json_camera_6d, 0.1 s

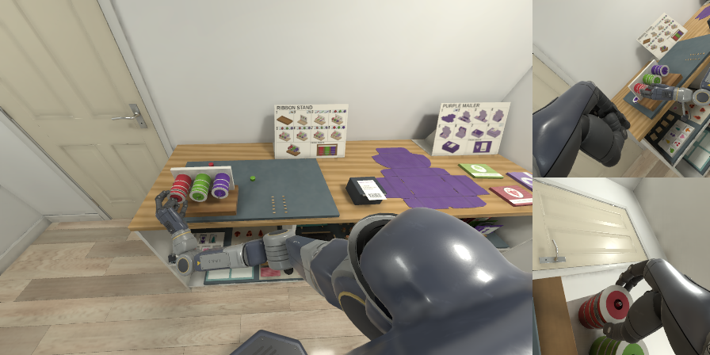R -341 79 665, -5 -69 72, -70 -49 -51, 56, tips 15 9 125, 24 80 126, 7 80 125, -10 42 56, -22 42 51. L -507 161 244, 16 41 90, -34 88 -34, 0, tips 21 -44 80, 18 -47 124, 6 -44 74, -10 -40 66, -22 -39 60. Base. Head -33 42. Camera 632, 0 -74 -67
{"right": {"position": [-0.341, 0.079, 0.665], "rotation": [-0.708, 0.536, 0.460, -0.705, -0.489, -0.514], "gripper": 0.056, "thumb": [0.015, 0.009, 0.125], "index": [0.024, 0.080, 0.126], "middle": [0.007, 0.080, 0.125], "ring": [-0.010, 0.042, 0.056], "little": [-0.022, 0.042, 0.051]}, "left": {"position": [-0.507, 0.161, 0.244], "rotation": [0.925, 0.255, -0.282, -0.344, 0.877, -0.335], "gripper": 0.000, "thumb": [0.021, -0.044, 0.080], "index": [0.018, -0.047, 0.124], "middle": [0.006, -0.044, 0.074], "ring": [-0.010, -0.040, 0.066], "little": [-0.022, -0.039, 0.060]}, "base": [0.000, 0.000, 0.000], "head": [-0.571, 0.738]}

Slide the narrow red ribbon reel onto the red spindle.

{"right": {"position": [-0.341, 0.074, 0.672], "rotation": [-0.707, 0.537, 0.459, -0.705, -0.489, -0.514], "gripper": 0.041, "thumb": [0.016, 0.031, 0.122], "index": [0.023, 0.070, 0.125], "middle": [0.006, 0.070, 0.123], "ring": [-0.011, 0.042, 0.056], "little": [-0.021, 0.041, 0.051]}, "left": {"position": [-0.507, 0.161, 0.244], "rotation": [0.925, 0.256, -0.282, -0.344, 0.877, -0.335], "gripper": 0.000, "thumb": [0.021, -0.044, 0.081], "index": [0.017, -0.048, 0.124], "middle": [0.006, -0.043, 0.074], "ring": [-0.010, -0.040, 0.066], "little": [-0.022, -0.039, 0.060]}, "base": [0.000, 0.000, 0.000], "head": [-0.571, 0.738]}
